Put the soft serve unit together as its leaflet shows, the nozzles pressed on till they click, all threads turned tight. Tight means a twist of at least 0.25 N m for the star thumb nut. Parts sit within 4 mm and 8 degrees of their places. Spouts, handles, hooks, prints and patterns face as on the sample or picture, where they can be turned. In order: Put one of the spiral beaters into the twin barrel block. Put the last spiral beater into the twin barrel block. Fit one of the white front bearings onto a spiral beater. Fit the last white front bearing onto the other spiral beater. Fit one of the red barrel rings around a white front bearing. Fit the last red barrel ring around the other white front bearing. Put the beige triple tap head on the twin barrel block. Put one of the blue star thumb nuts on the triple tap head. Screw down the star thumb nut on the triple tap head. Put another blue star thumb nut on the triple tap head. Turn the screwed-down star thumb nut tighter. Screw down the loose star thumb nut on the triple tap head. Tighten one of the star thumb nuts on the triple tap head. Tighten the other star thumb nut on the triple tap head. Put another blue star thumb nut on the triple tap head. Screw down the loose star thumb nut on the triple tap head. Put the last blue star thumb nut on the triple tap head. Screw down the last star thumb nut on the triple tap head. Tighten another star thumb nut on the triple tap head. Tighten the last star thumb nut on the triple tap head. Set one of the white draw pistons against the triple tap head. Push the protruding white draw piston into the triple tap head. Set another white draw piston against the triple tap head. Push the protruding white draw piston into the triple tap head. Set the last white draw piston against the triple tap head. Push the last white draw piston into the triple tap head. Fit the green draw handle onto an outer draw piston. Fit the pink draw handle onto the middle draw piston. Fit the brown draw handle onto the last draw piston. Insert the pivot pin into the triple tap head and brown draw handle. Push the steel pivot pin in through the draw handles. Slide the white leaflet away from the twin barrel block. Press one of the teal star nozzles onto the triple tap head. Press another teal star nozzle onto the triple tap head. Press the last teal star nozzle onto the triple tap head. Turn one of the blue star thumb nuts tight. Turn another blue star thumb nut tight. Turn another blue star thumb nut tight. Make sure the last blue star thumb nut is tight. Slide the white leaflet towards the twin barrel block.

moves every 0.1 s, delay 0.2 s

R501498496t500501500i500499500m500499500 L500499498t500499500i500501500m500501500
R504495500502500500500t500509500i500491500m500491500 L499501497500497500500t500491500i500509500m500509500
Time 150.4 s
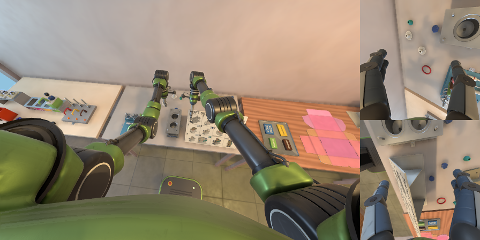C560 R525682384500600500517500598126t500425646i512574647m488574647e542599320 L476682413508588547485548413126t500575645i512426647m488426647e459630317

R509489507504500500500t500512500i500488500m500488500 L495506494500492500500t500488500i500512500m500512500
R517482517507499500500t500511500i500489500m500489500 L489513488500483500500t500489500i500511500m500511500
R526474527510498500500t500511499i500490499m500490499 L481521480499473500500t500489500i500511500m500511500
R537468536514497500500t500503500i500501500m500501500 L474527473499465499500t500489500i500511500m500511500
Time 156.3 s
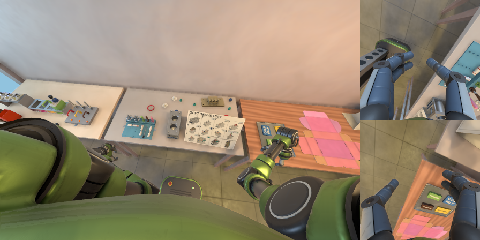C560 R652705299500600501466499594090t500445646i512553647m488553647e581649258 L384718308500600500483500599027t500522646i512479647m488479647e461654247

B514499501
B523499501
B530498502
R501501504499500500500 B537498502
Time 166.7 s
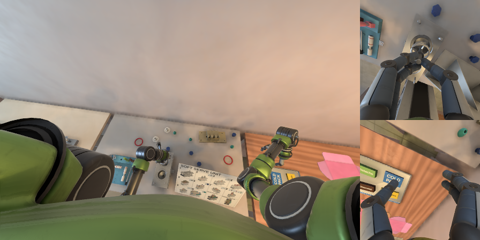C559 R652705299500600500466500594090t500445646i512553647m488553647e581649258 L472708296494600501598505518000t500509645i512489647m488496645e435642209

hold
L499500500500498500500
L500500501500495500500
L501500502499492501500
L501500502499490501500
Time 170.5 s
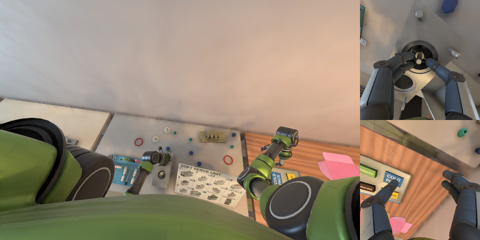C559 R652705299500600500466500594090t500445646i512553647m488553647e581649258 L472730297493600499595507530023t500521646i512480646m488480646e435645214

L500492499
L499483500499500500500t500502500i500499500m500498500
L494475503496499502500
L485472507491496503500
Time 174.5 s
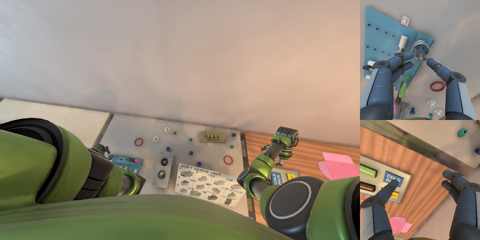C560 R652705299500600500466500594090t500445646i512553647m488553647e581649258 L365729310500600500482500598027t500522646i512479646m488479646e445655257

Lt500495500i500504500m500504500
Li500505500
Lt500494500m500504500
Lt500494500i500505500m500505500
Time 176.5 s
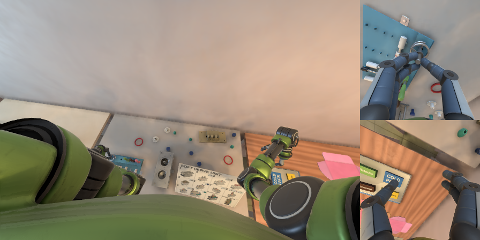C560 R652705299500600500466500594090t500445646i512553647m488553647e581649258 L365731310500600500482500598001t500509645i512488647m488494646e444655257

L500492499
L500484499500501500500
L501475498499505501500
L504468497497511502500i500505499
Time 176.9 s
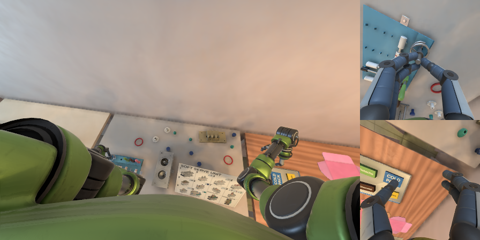C560 R652705299500600500466500594090t500445646i512553647m488553647e581649258 L365731310500600500482500598001t500509645i512488647m488494646e445655257

L515459494494522502500m500501500
L528452491492531502500t500496498i500506498
L545449490490537501500m500502499
L558451491489539500500t500495498i500507497
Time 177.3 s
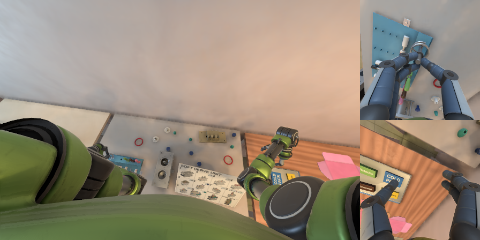C560 R652705299500600500466500594090t500445646i512553647m488553647e582649258 L367721309498600497492502600001t500509645i512488647m488494646e446655256

L568455494489539499500m500502499
L575461499489538498500
L579468503489536498500
L581474506489534497500
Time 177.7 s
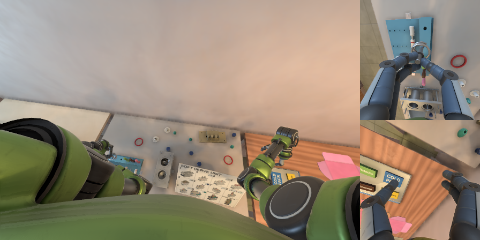C560 R652705299500600500466500594090t500445646i512553647m488553647e581649258 L383706306494599488533513594000t500508645i512488647m488496645e454655251

L583481507489533497500
L584486506490531497500
L585492503491530497500
L585497498492528497500
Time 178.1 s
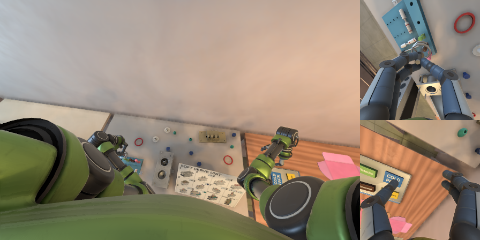C560 R652705299500600500466500594090t500445646i512553647m488553647e581649258 L408696308489597479565523572000t500508645i512488647m488496645e459653243

L584503489494526497500
L582508479496524496500
L576514465499521495500
L568517453503518494500
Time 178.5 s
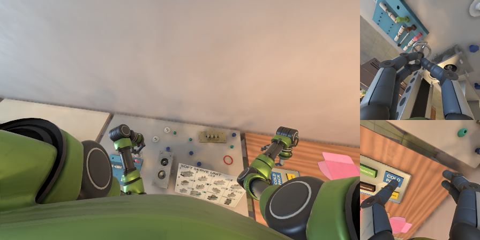C560 R652705299500600500466500594090t500445646i512553647m488553647e581649258 L435695308482595475585528545000t500508645i512488647m488496645e455652232

L558520441507515493500
L548521434511512492500
L536520435514509490500
L524518441515507489500
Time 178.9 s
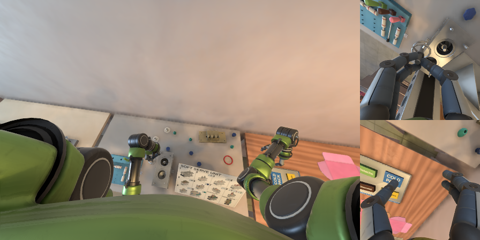C560 R651705299500600500466500594090t500445646i512553647m488553647e581649258 L457699295481596480594523526000t500508645i512488647m488496645e444646215

L513514458513505490500
L505511475510503493500
L502507488
L501504495503501497500
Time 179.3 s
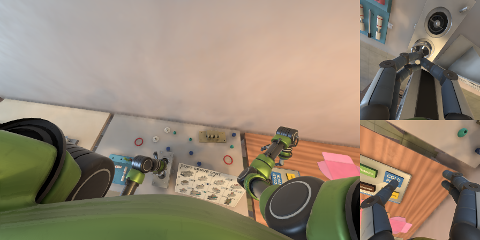C559 R652705299500600500466500594090t500445646i512553647m488553647e581649259 L468706278490599496598511519000t500508645i512488647m488496645e425631198

hold
hold
hold
hold
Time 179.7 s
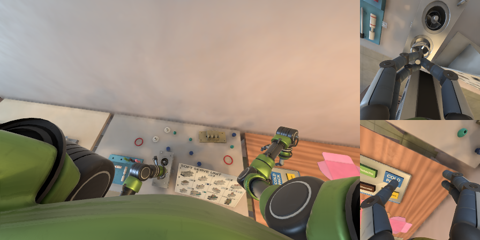C559 R652705299500600500466500594090t500445646i512553647m488553647e581649258 L468707274494600501598506518000t500508645i512488647m488496645e422627194

hold
hold
Lt500496499i500508497
hold
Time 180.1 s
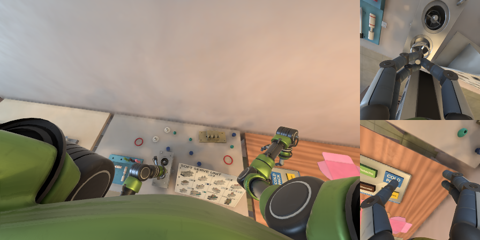C559 R652705299500600500466500594090t500445646i512553647m488553647e581649258 L468708274495600501598505518000t500508645i512488647m488496645e422627194

hold
L499500499501503501500
L500500499502506502500
L501501500503512503500
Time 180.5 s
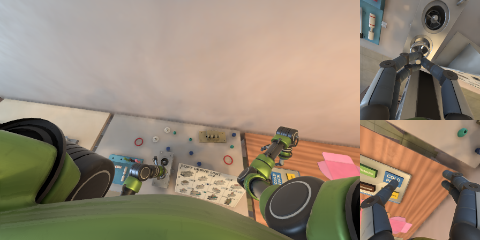C559 R652705299500600500466500594090t500445646i512553647m488553647e581649258 L468708274495600501598505518000t500508645i512488647m488496645e422627194

L501502501504516505500
L501502501504517505500
L501503500503514504500
L501506499502509502500
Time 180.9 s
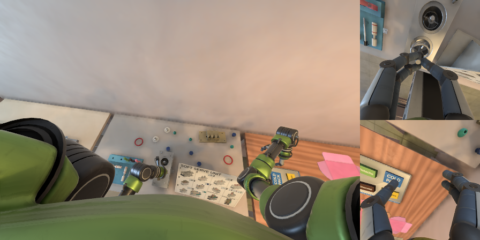C559 R652705299500600500466500594090t500445646i512553647m488553647e581649258 L469708275491599505599509505000t500508645i512488647m488496645e418628197

L500512499
L500520499
L500527499
L500533499
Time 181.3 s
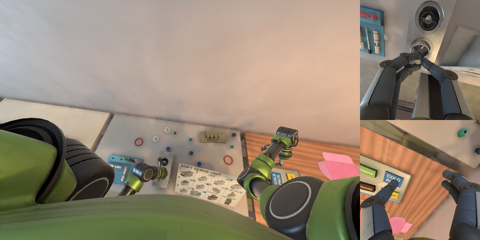C559 R652705299500600500466500594090t500445646i512553647m488553647e581649258 L469711275489599509599511495000t500508645i512488647m488496645e413629200

L499535500
L499536500
L499535500
L499529499
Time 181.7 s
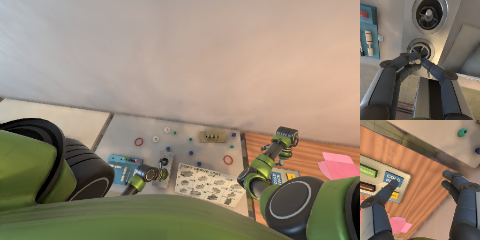C559 R652705299500600500466500594090t500445646i512553647m488553647e581649258 L469721275489599509599511495000t500508645i512488647m488496645e414631203

L499521499
L499512499
hold
hold
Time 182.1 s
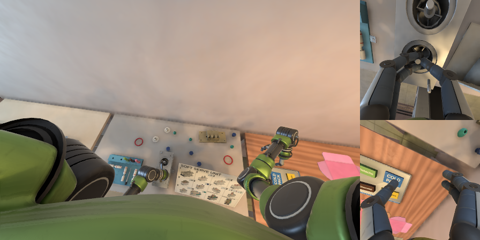C559 R652705299500600500466500594090t500445646i512553647m488553647e581649258 L469730275489599509599511495000t500508645i512488647m488496645e416634205

hold
Lt500497499i500506497
Lt500499500i500502499
Lt500501500i500499500m500499500
Lt500502500i500498500m500497500
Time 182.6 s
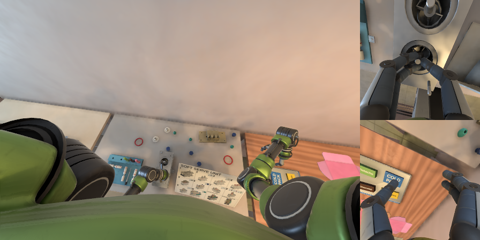C559 R652705299500600500466500594090t500445646i512553647m488553647e581649258 L469731275489599509599511495000t500508645i512488647m488496645e417634205

Lt500504500i500497500m500496500
Lt500505500i500496500m500495500
Lt500511500i500491500m500488501
Li500494500m500488502
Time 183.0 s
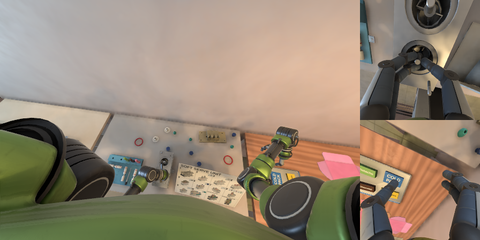C559 R652705299500600500466500594090t500445646i512553647m488553647e581649258 L469731275489599509599511495004t500511646i512485647m488494645e417634205

Li500497500
hold
Lt500504501m500497501
Lt500504501m500498500
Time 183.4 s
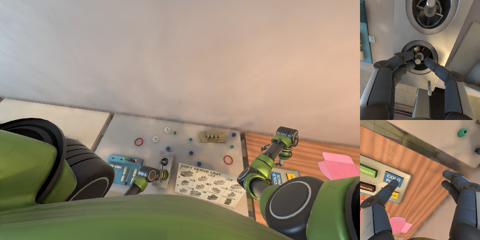C559 R652705299500600500466500594090t500445646i512553647m488553647e581649258 L469731275489599509599511495020t500518645i512479647m488482646e417634205

Lt500505501
hold
Lt500506501
hold
Lt500506501
Lt500498501i500505500m500505500
Lt500497501
Li500506500
Lt500495500i500506500m500505500
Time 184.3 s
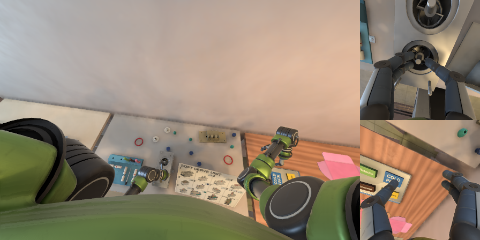C559 R652705299500600500466500594090t500445646i512553647m488553647e582649258 L469731275489599509599511495022t500519645i512480647m488481646e417634205

Lt500495500i500506500m500505500
Lt500495500i500506500m500505500
Lt500495500i500506500m500505500
Lt500495500i500506500m500505500
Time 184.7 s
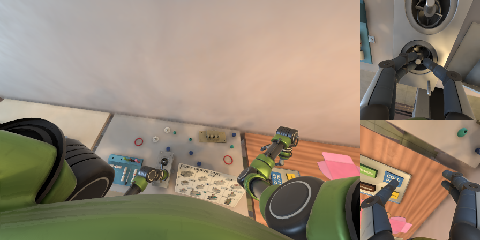C559 R652705299500600500466500594090t500445646i512553647m488553647e581649258 L469731275489599509599511495010t500514646i512487647m488487647e416634205

Lt500499500i500501499m500505500
Lm500505500
Lt500496498i500505498m500501499
Lt500492497i500508497m500502498
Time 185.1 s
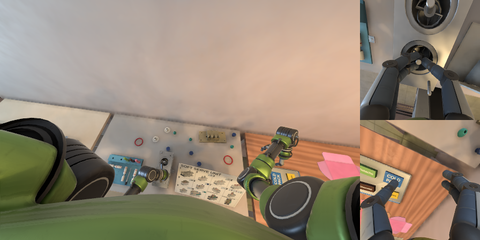C559 R652705299500600500466500594090t500445646i512553647m488553647e581649258 L469731275489599509599511495003t500511646i512490648m488492647e417634205

Lt500492497i500509497m500502498
hold
hold
Li500509497
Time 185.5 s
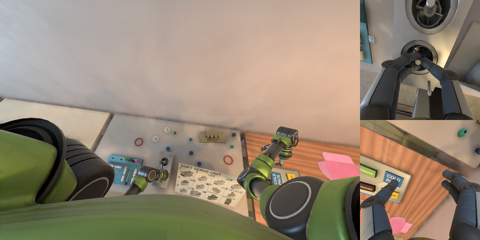C559 R652705299500600500466500594090t500445646i512553647m488553647e581649258 L469731275489599509599511495000t500509645i512490647m488495645e417634205

hold
hold
L500500500500498500500
L500500500500495500500
L500500500500490500500
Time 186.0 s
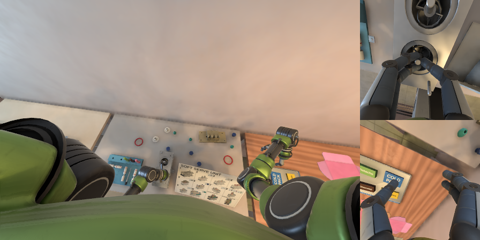C559 R652705299500600500466500594090t500445646i512553647m488553647e581649258 L469731275489599509599511495000t500509645i512490648m488496645e417634205

L500500499500486500500
L500500499500482500500
L500500499500480500500
L501500500500479500500
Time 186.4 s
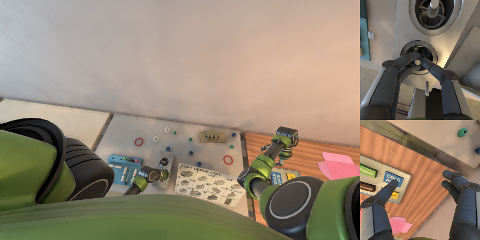C559 R652705299500600500466500594090t500445646i512553647m488553647e581649258 L469731275488599508599511504000t500509645i512490648m488496645e414634207

L501500500500480500500
L501499500501484499500
L501499500501488499500t500496498i500507497
Lt500499499i500502499
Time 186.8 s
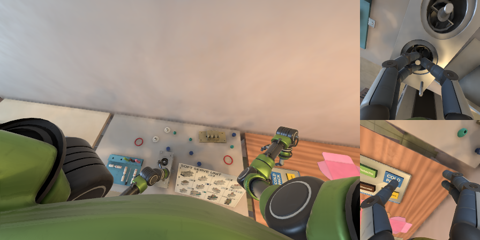C559 R652705299500600500466500594090t500445646i512553647m488553647e581649258 L469731275486599505596512526000t500509645i512490648m488496645e406634213

Lt500501500i500499500m500499500
L500500499t500502500i500498500m500497500
Lt500503500i500497500m500496500
Lt500504500i500496500m500495500
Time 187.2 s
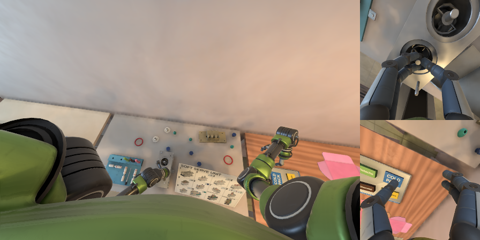C559 R652705299500600500466500594090t500445646i512553647m488553647e581649258 L470731275487599504593511536000t500510645i512489648m488496645e403634216

Lt500509500i500491499m500489501
Li500493499m500490502
Lm500491502
Li500499500
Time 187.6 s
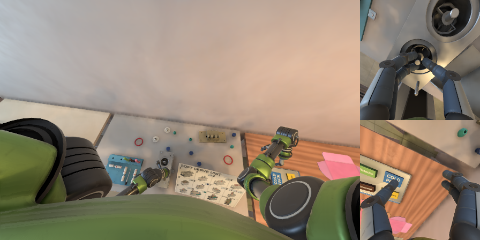C559 R652705299500600500466500594090t500445646i512553647m488553647e581649258 L470731275487599504593511536009t500514645i512485648m488491645e402634217

Lt500504501
Lt500504501
Lt500505501m500499500
hold
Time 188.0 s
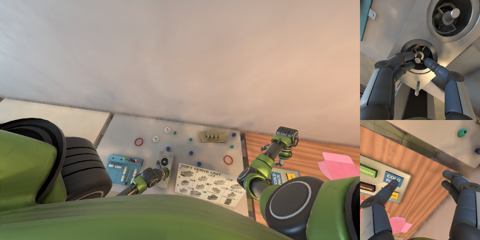C559 R652705299500600500466500594090t500445646i512553647m488553647e582649258 L470731275487599504593511536019t500517645i512481647m488482647e402634217

Lt500506501
hold
Lt500506502
L501495500t500506502
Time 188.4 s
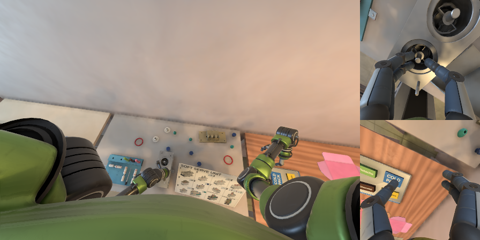C559 R652705299500600500466500594090t500445646i512553647m488553647e582649258 L470731275487599504593511536020t500518645i512481647m488481647e402634217

L501487500
L503478503499497500500t500514501i500493500m500493500
L505470507498493501500
L505467520497489502500t500505500
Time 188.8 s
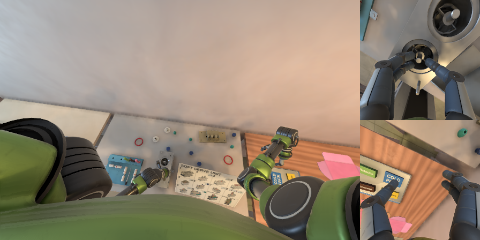C559 R652705299500600500466500594090t500445646i512553647m488553647e582649258 L470730275487599504593511536022t500521646i512481647m488481647e402633216

L504468538497485503500t500498499
L499473556497484503500
L491482570498485502500
L484490579498487501500
